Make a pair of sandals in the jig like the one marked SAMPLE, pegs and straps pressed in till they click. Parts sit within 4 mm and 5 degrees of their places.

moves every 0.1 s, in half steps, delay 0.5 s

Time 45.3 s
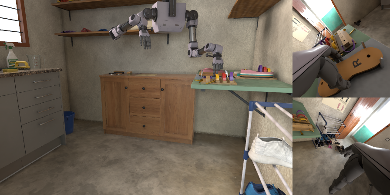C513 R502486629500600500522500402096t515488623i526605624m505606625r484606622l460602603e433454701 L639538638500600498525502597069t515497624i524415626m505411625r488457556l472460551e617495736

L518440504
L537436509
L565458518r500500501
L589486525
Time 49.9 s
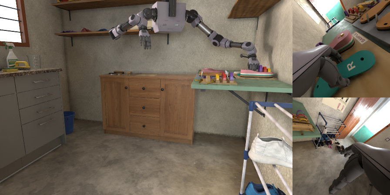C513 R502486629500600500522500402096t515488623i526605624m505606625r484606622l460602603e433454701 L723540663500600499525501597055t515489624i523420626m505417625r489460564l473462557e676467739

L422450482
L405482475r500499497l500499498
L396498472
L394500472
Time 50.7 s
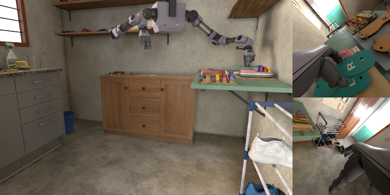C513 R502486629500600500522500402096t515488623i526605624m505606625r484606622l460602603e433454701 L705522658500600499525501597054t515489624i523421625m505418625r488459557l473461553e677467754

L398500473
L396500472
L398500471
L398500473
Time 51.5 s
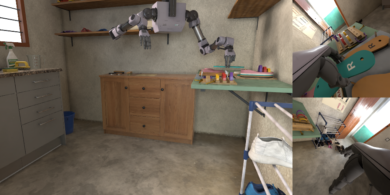C513 R502486629500600500522500402096t515488623i526605624m505606625r484606622l460602603e433454701 L662522647500600498525502597054t515489624i523421625m505418625r488458556l472460551e647489746

L482522496
hold
L500500500
hold
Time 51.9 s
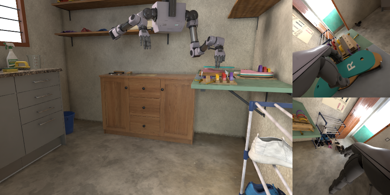C513 R502486629500600500522500402096t515488623i526605624m505606625r484606622l460602603e433454701 L638523640500600498525502597054t515489624i523421625m505418625r488458556l472460551e616495736

hold
L500506500500502500500
L498510501500504500500
L498508501
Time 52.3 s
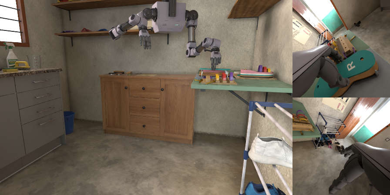C513 R502486629500600500522500402096t515488623i526605624m505606625r484606622l460602603e433454701 L634526639500600499525501597054t515489624i523421625m505418625r488458556l472460551e613495735

L500508500
L500522500
L501534502
L501536502
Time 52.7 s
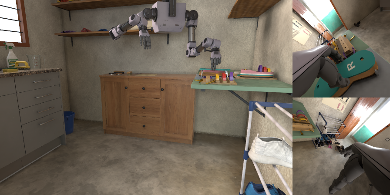C513 R502486629500600500522500402096t515488623i526605624m505606625r484606622l460602603e433454701 L634527639500600499526501597054t515489624i523421625m505418625r488458556l472460551e613495735

L500528500
L499516498
hold
hold
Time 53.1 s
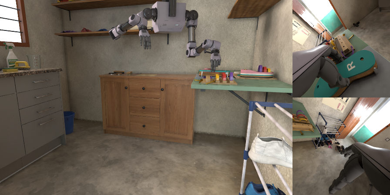C513 R502486629500600500522500402096t515488623i526605624m505606625r484606622l460602603e433454701 L634531639500600499527501596054t515489624i523421625m505418625r488458556l472460551e613495736

hold
Lt500491500i500504500m500505500
Lt500501500i500501500m500501500
Li500499500m500499500
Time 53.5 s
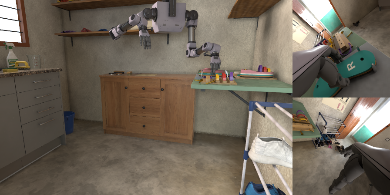C513 R502486629500600500522500402096t515488623i526605624m505606625r484606622l460602603e433454701 L634536639500600499527501596054t515489624i523421625m505418625r488458556l472460551e613495737

hold
Lt501500500i500498500m500499500
Lt500501500m500499500
Lt500504500i500495500m500495500
Lt500507500i501490500m500492500r500501505l500501504
Lt500509500i501488500m500490500l501502505
Lt500506500m500494500r500501505l501502506
Lr500501505l500501504
Lr500501505l500500503
L500486500
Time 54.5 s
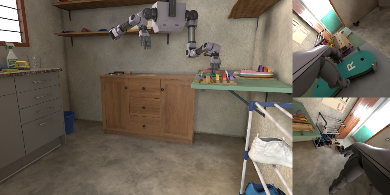C513 R502486629500600500522500402096t515488623i526605624m505606625r484606622l460602603e433454701 L634536639500600499527502596061t515492624i524418626m505415625r488458556l472460551e613495737

L501462502l500500501
L513444500500502500500
L534436499500504500500
L563446498500506500500
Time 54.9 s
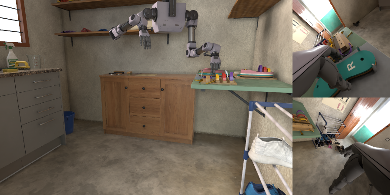C513 R502486629500600500522500402096t515488623i526605624m505606625r484606622l460602603e433454701 L634536639500600499527502596079t515500624i525406626m505407626r489459562l473462558e613495737

L588476498500508500500
L603494499500508500500
L612500501501508502500
L611500499501508502500
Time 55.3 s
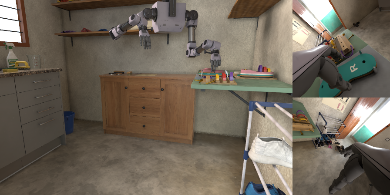C513 R502486629500600500522500402096t515488623i526605624m505606625r484606622l460602603e433454701 L635529639500600498527502596079t515501624i525406626m505407626r489460566l473462559e614495736

L609500499500508500500
L607500498499508498500
L611500499499510498500
L611500499498510501500
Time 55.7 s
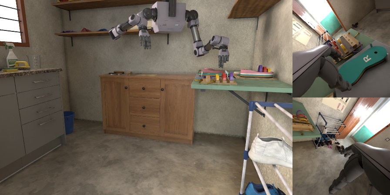C513 R502486629500600500522500402096t515488623i526605624m505606625r484606622l460602603e433454701 L652522639500600498532501595079t515501624i525406626m505407626r489460566l473462559e636492736

L609500499500508500500
L592500499500506500500
L571500497500506500500
L544500500
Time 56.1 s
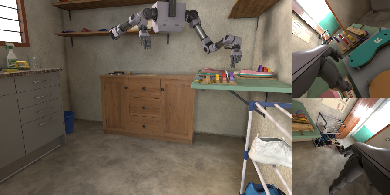C513 R502486629500600500522500402096t515488623i526605624m505606625r484606622l460602603e433454701 L676522639499600499538501592079t515501624i525406626m505407626r489460566l473462559e657482735

hold
hold
hold
L500500500
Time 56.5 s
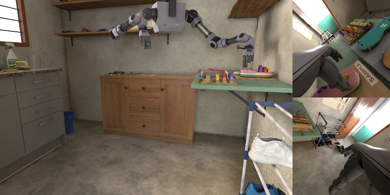C513 R502486629500600500522500402096t515488623i526605624m505606625r484606622l460602603e433454701 L702522639498600499545502589079t515501624i525406626m505407626r489460566l473462559e670469724

B501501505
B504505520
B507510537
B509513549
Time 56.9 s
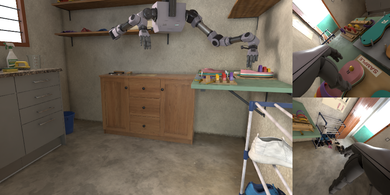C513 R502486629500600500522500402096t515488623i526605624m505606625r484606622l460602603e433454701 L705522639499600499546502589079t515501624i525406626m505407626r489460566l473462559e670468723

B509513549
B507510540
B504506524
hold
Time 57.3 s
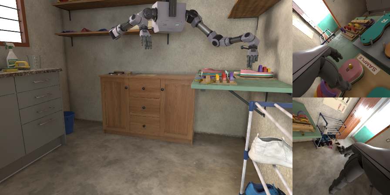C513 R505486627500600500524500403096t515488623i526605624m505606625r484606622l460602603e435454698 L708522642499600499544502590079t515501624i525406626m505407626r489460566l473462559e672468725

hold
hold
hold
hold
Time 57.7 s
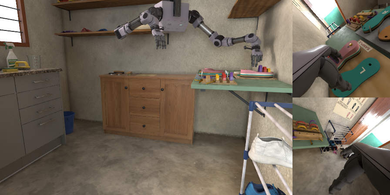C513 R529486619500600500538500407096t515488623i526605624m505606625r484606622l460602603e449454679 L728522662499600499530502595079t515501624i525406626m505407626r489460566l473462559e679468740

hold
L498528494500498500500t500498500i500501500m500502500
L497556491t500496501
L494570487500496500500t501485501i500506501m500507500r500500498l500500499
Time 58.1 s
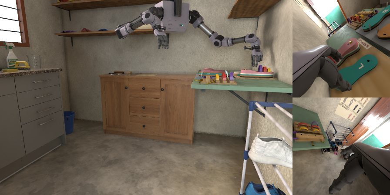C513 R531486619500600500539500408096t515488623i526605624m505606625r484606622l460602603e450454678 L729522664499600499529502596079t515501624i525406626m505407626r489460566l473462559e680468741

L494572489t500499500i500502500m500501500r500500501l500501500
L496560495t500493500i500503500m500504500r500500499l500500499
L499540498t500506499i500499499m500497500r500500501l500500501
L502520499
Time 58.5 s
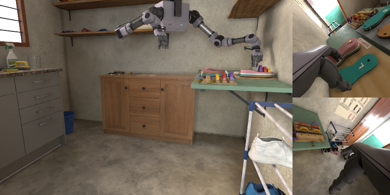C513 R531486619500600500539500408096t515488623i526605624m505606625r484606622l460602603e450454678 L729526663499600499529502596078t515500624i525407626m505407626r489460566l473462559e679469738

Lt500505500
L499504503t499504500i500499500
hold
Lt499501499i500503500m500502500
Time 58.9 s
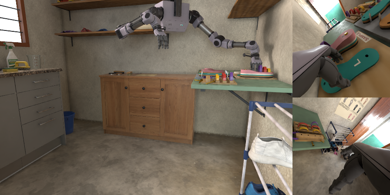C513 R531486619500600500539500408096t515488623i526605624m505606625r484606622l460602603e450454678 L728540662499600499527502596067t515493625i524410626m505411626r489460565l473463559e676468730

Lt499497500i499506500m500505500
Lt499493500i499509500m500508500
Lt499490500i499510500m500511500
Lt499501500i499511500m500500499
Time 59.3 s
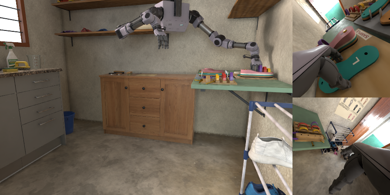C513 R531486619500600500539500408096t515488623i526605624m505606625r484606622l460602603e450454678 L728541661499600499527501596072t516496625i525409625m505408626r489460566l473462560e676468729

Lt499501500m500499500
Lt500494500i500501500m500502499l500500499
Lt500486500i500502500m500506500r500500497l500500497
L500498506t500480499i500505499m500509499
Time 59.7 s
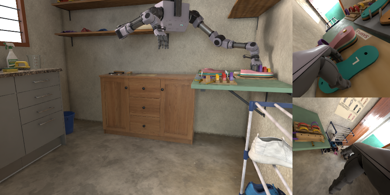C513 R531486619500600500539500408096t515488623i526605624m505606625r484606622l460602603e450454678 L728541661499600499527501596066t516495625i524416625m505412626r489460566l473462560e676468729

L499476503t500482499r500500497
L498446501t501483499i499509499m500509499r500500497l500500498
L482426502l500500498
L456422506r500500497l500500498
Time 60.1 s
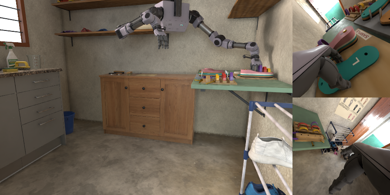C513 R531486619500600500539500408096t515488623i526605624m505606625r484606622l460602603e450454678 L728541661499600499527501596064t516496624i524420626m505413625r489460566l473462559e676468729

L426452512r500499497l500500498
L405478513
L395494514r500499497l500499498
L393500515499502503500
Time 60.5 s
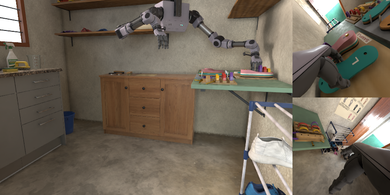C513 R531486619500600500539500408096t515488623i526605624m505606625r484606622l460602603e450454678 L728533661500600499527501596062t515493624i524419625m505413625r489460562l473462556e677469734

L397502513
L399500513501502502500t502483499r500499499l500499498
L397500513
L397500513500502500500
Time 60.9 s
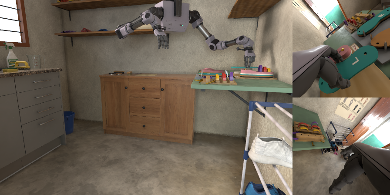C513 R531486619500600500539500408096t515488623i526605624m505606625r484606622l460602603e450454678 L711524664500600499527501596062t515493624i524419625m505413625r488459558l473462554e673476750

L397502513
L397502513
L397500513501502502500
L403502513
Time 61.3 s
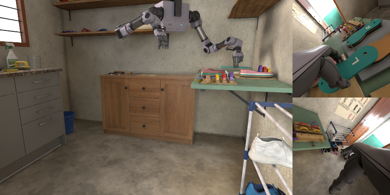C513 R531486619500600500539500408096t515488623i526605624m505606625r484606622l460602603e450454678 L688524667499600499528502596062t515493624i524419625m505413625r488458556l473461552e662484761

L421508510
L443514506500502500500
L472510503
hold
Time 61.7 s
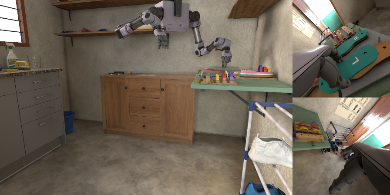C513 R531486619500600500539500408096t515488623i526605624m505606625r484606622l460602603e450454678 L662524670499600498529502596062t516493625i524419625m505413625r488458556l472461551e637494764

hold
L500500500
hold
L498502501
